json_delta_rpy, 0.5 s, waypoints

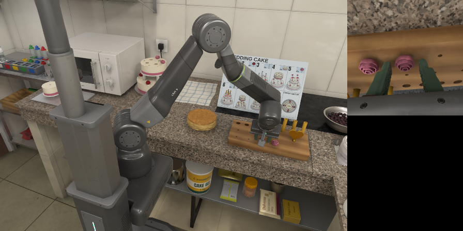R 386 -466 51, 50 1 -87, 0 100 1, 42. Base. Camera -577 -417 743, 78 30 -54, 35 -94 -1

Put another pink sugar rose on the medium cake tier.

{"arm": {"position": {"x": 0.3, "y": 0.1, "z": 1.7}, "grip": 0.20}}
